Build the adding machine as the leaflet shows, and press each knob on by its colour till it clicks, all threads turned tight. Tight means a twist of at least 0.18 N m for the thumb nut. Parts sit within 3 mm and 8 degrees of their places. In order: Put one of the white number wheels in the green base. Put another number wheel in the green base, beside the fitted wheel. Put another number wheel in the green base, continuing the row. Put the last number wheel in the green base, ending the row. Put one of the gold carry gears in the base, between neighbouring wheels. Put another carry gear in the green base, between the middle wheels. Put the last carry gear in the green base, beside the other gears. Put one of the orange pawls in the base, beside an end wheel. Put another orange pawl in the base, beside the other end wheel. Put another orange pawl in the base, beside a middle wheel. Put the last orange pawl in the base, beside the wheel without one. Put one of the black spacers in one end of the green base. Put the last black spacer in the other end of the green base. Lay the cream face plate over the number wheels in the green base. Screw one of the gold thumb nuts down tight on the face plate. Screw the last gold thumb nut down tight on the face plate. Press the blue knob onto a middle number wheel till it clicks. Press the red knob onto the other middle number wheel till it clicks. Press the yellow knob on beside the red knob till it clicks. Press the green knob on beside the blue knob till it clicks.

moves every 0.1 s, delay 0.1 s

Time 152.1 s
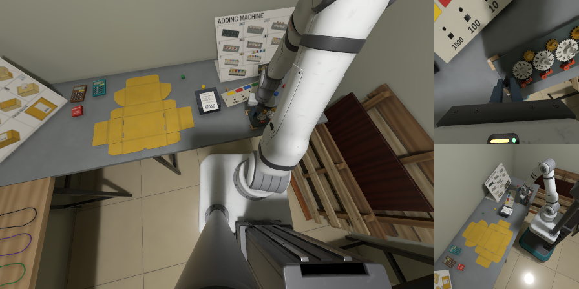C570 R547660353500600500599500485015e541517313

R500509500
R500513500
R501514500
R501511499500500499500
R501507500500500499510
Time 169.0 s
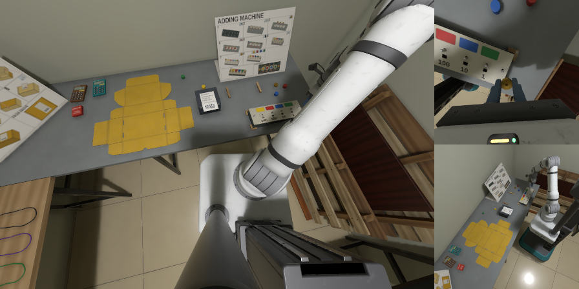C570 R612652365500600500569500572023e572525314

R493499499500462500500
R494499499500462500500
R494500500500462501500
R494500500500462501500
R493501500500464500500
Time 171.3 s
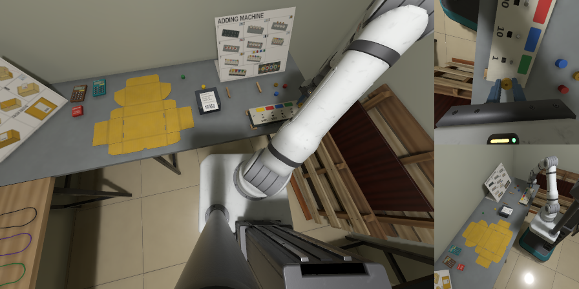C570 R609658366500600500449500586023e572527318

R500504500
R500504500
R500502500
hold
hold
R500502500
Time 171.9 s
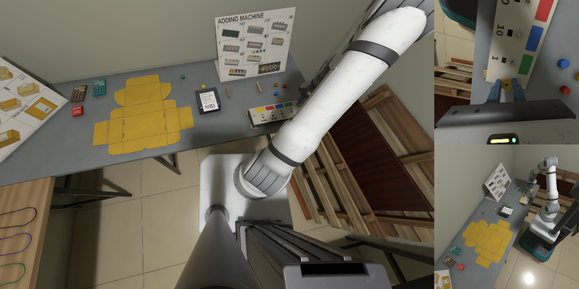C570 R609660366500600500449500586023e573528319

R500504500
R500504500
hold
hold
R500501500500522500500
R500501500500543500500
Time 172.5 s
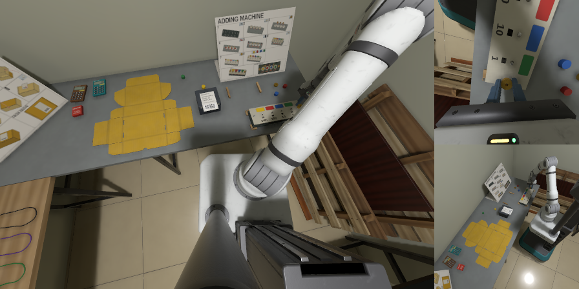C570 R609661366500600500449500586023e574529319

R500501500500551500500
R500501500499553500500
R500501499499553500500
R500501499500552500500
R500501499500553500500
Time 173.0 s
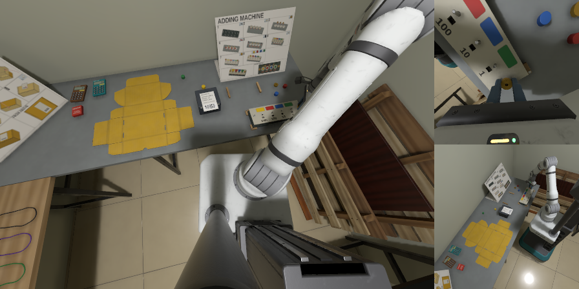C570 R609661366500600500536499593023e573529319

R500501499499553500500
R499501499499552500500
R499501499500552500500
R499501499500553501500
R499501499500553501500
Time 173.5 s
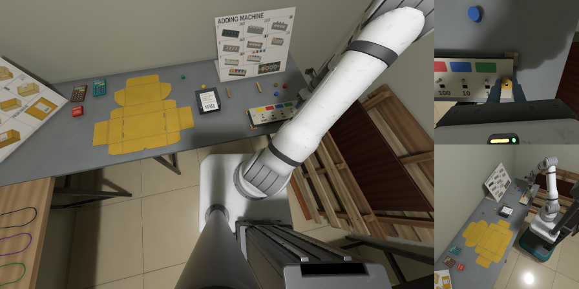C570 R609661366501600501597499522023e573529319

R499501499499553501500
R499501499499553501500
R499500499500552500500
R499500499500552500500
R498500499499553501500
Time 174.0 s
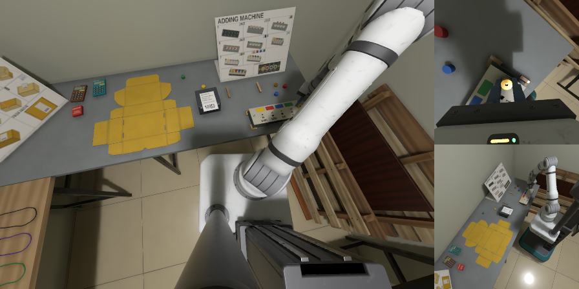C570 R609661366501600501572500431023e573529319

R498500499499553501500
R498500499500552500500
R498500499500552500500
R498500499500553501500
R498500500500553501500
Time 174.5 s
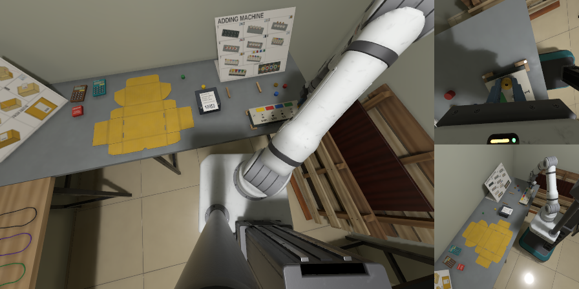C570 R609661366501600501474501404023e573529319

R498500500499553501500
R498500500500552501500
R498500500500552500500
R499500500500553500500
R499500500500553500500
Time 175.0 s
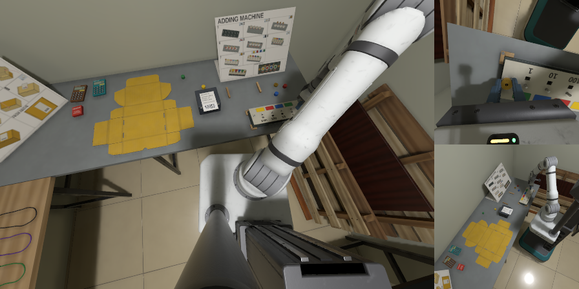C570 R609661366501600500409501459023e573529319

R499500500500549500500
R499500500500530501500
R499500500500511501500
hold
hold
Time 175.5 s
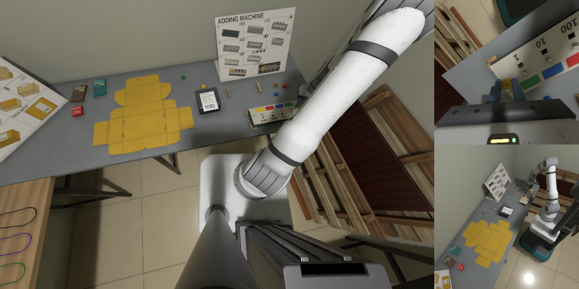C570 R609661366500600501403500525023e574529319

R499500500500499500510
R499500500500499500508
hold
hold
R500500500500499500500
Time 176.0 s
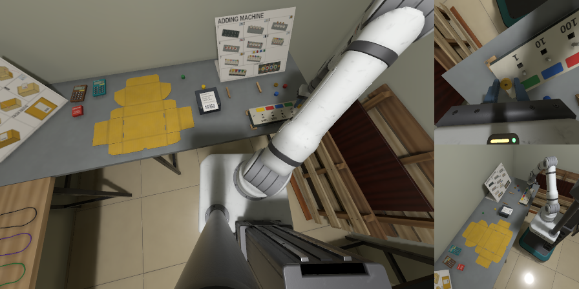C570 R609661366500600501403500525031e573529319

R500500500500493500500
R500500500500483500500
R501500500500467500500
R500500500500453500500
R500499499500447501500
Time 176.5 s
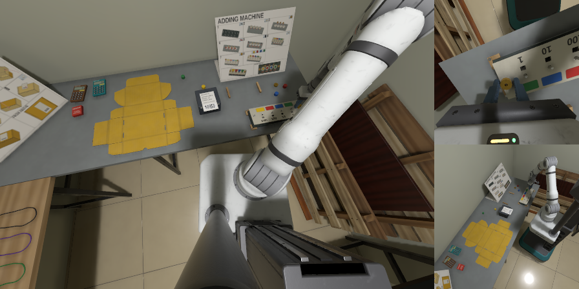C570 R609661366501600500400501497031e573529319

R500499499500445501500
R500500500500445500500
R500500501501445500500
R500500500501446500500
R500500499500446500500
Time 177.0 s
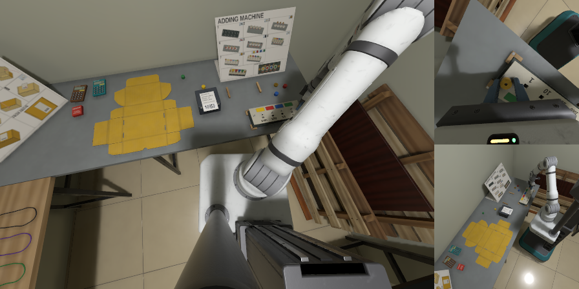C570 R609661366500600501459501409031e574529319

R500500500500445500500
R500500501500445500500
R500500500500446500500
R500499499500446500500
R500499500500445500500
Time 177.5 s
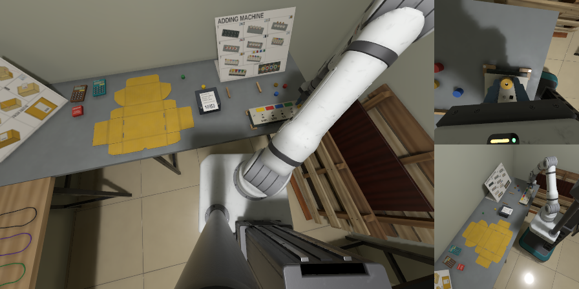C570 R609661366500600500548500413031e573529319

R500500500500445500500
R500500500500446500500
R500500500500446500500
R500500500500445500500
R500500500500445501500
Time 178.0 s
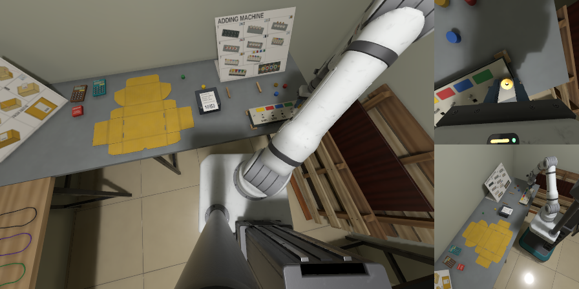C570 R609661366500600500600500496031e573529319

R500500500500446501500
R500500500501446500500
R500500500501445500500
R500499500500445500500
R500500500500446500500
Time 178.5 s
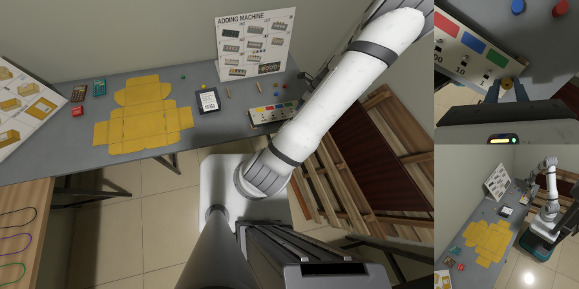C570 R609661366500600500545500589031e574529319

R500500500501446500500
R500500499501445500500
R500499499500449500500
R500499500500469500500
R500500501500489500500
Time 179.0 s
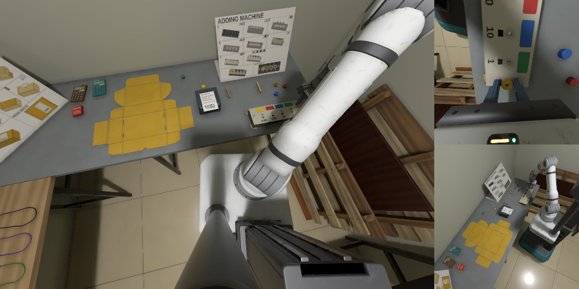C570 R609661365500600500458500591031e574529319

hold
hold
R500500500500500500469
hold
hold
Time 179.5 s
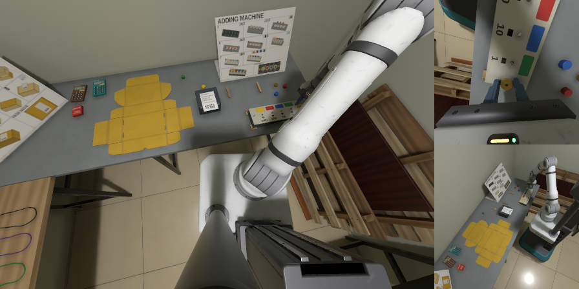C570 R609661366500600500449500586027e574529320

hold
R500499500501504500500
R500499500500522500500
R500499500500542500500
R500499500500550500500
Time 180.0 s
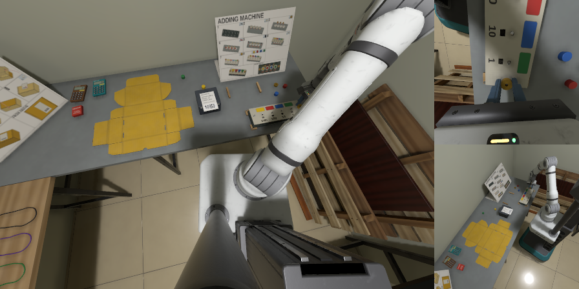C570 R609661366500600500470500595023e574529319

R500499499500551500500
R500499499500552500500
R500499499499552500500
R500499499499552500500
R500499499499552500500
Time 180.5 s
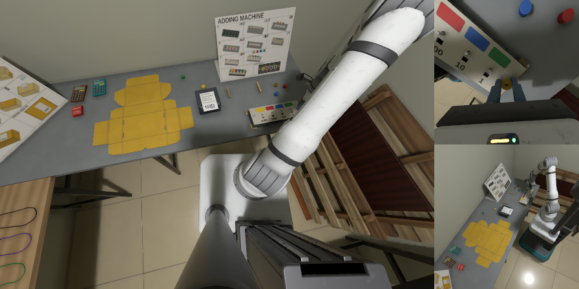C570 R609662366500600501569499572023e574529319

R500499499499552500500
R500499499499552500500
R499499499499552500500
R499499499499552500500
R499499499500552501500
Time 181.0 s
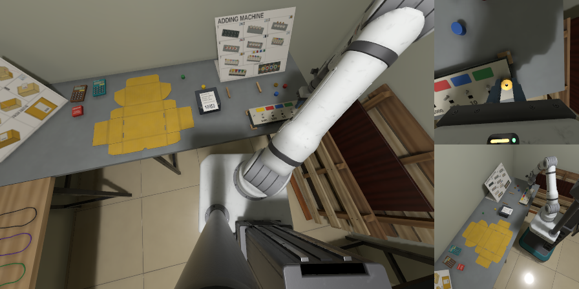C570 R609662366501600501600499492023e573529319

R499499499500552501500
R499499499499552500500
R498499499499552500500
R498499499500552501500
R498499499500552501500
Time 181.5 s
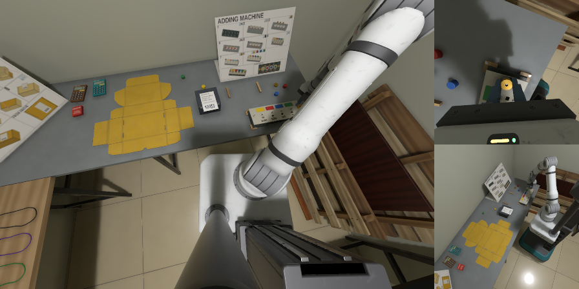C570 R609662366501600501540500408023e573529319

R499499500500552501500
R499499500500552500500
R499499500500552500500
R499499500500552501500
R499499500500552501500
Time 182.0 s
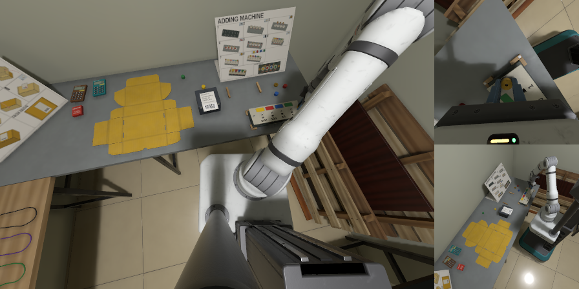C570 R609662365500600501446501416023e574529319

R499499500500552500500
R499499501499552500500
R499499501499552500500
R499499501500552500500
R500499500500549500500
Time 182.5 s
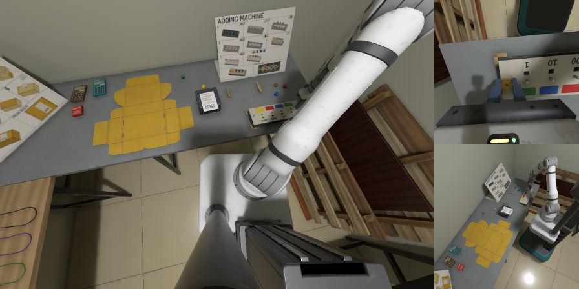C570 R609662366500600500401500488023e574529320

R500499500500531500500
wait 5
R500498500
hold
hold
R500498500500500500510
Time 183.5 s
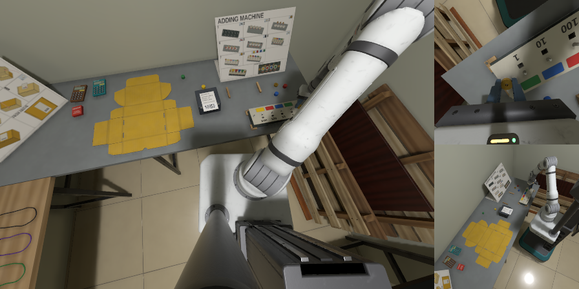C570 R609662365500600500403500525023e574529319

R500498500500500500508
hold
hold
R500500500500496500500
R500500500500489500500
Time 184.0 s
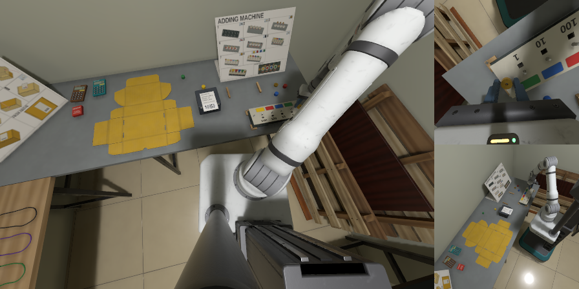C570 R609661366500600500403500524031e573529319

R500500500500475500500
R500501500500459500500
R500501500500449500500
R500500500500446500500
R500499499500445501500
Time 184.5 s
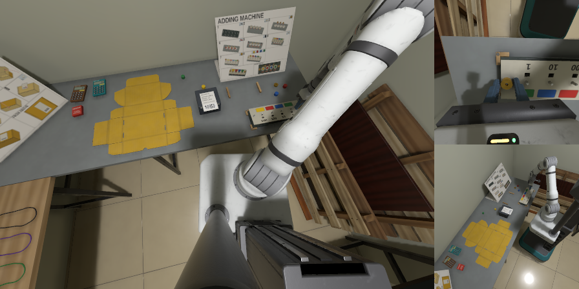C570 R609661366501600500414501449031e573529319

R500499499500445501500
R500500500501446500500
R500500500501446500500
R500500500500445500500
R500500500500445500500
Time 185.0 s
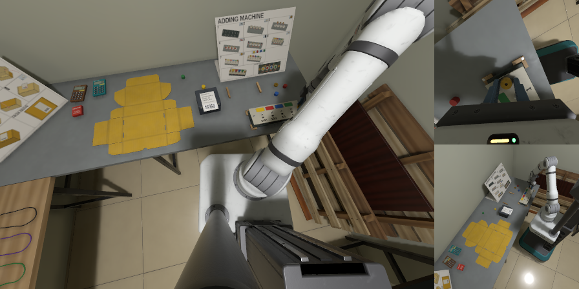C570 R609661366500600501489501401031e574529319

R500500500500446500500
R500499500500446500500
R500499500500445500500
R500500500500445500500
R500500500500446500500
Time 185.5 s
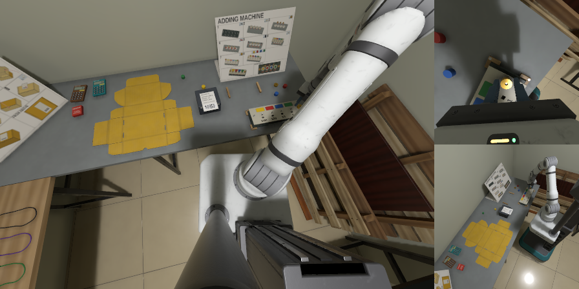C570 R609661366500600500585500448031e574529319

R500500500500446500500
R500500500500446500500
R500500500500445500500
R500500500500445500500
R500500500500446500500
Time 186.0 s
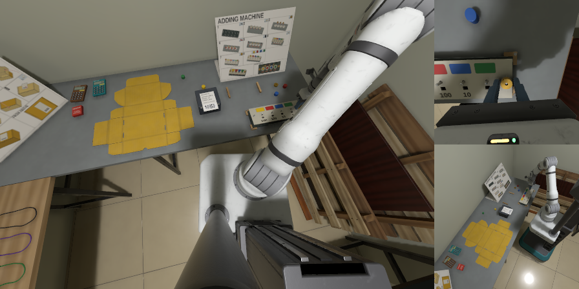C570 R609661366500600500589500546031e574529319

R500500500500446501500
R500499500500445501500
R500499500501445500500
R500500500501446500500
R500500499501446500500
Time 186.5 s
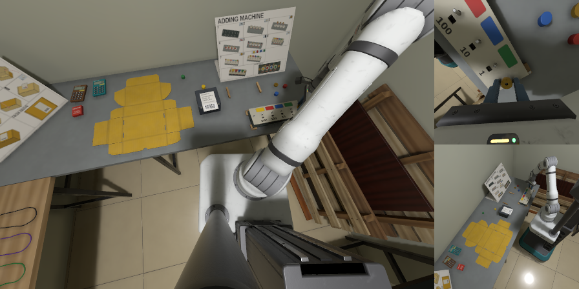C570 R609661366500600500506500600031e574529319

R500500500500445500500
R500500500500458500500
R500500500500480500500
hold
hold
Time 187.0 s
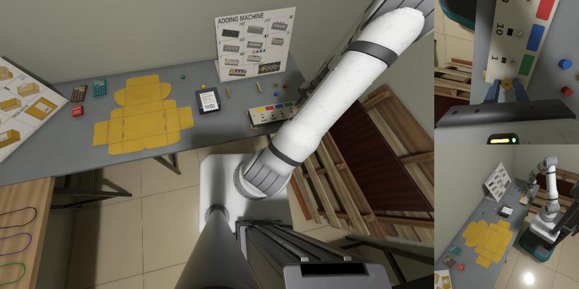C570 R609661366500600500449500586031e574529319

R500500500500500500469
hold
hold
hold
hold
hold
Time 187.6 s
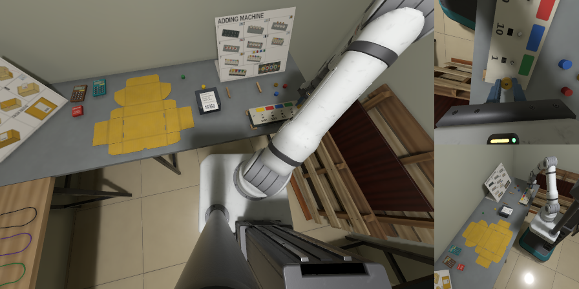C570 R609661366500600500449500586023e574529319

R500499500500504500500
R500499500500522500500
R500499500500541500500
R500499500500550500500
R500499500500552500500
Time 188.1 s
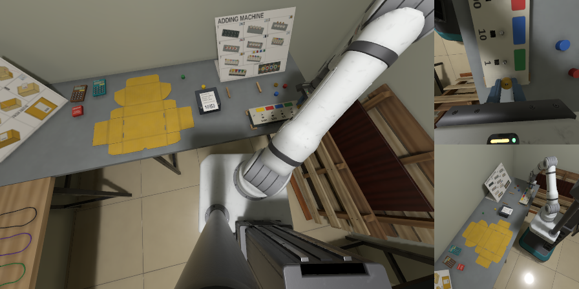C570 R609661366500600500488500599023e574529319

R500499500500552500500
R500499500499552500500
R500499500499552500500
R500499500499552500500
R500499500499552500500
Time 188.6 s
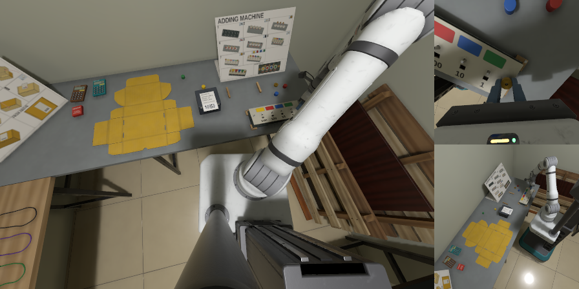C570 R609661366500600501576500565023e574529319

R500499500499552500500
R500499500500552500500
R500499500500552500500
R500499500500552500500
R500499500499552500500
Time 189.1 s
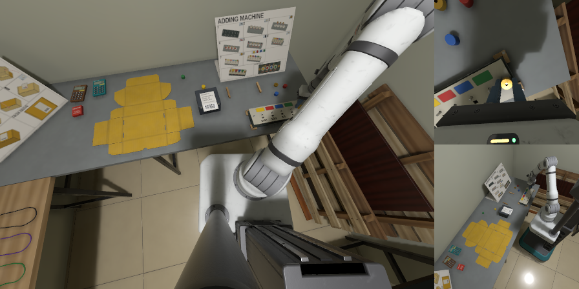C570 R609662366500600501596500472023e574529319

R500499500499552500500
R500499500500552500500
R500499500500552500500
R500499500500552500500
R500499500500552500500
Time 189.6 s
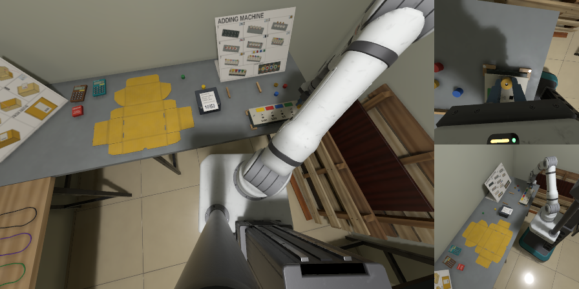C570 R609662366500600500531500405023e574529319

R500499500500552500500
R500499500499552500500
R500499500499552500500
R500499500499552500500
R500499500500552500500
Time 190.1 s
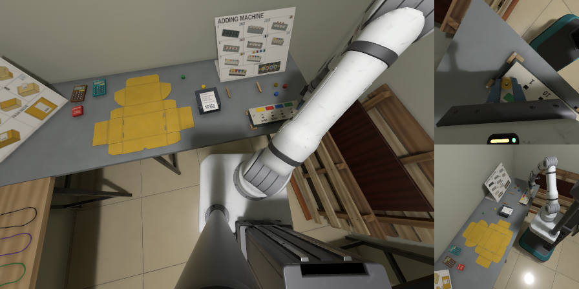C570 R609662366500600500438500422023e574529319

R500499500500552500500
R500499500499552500500
R500499500499552500500
R500499500500548500500
R500499500500530500500
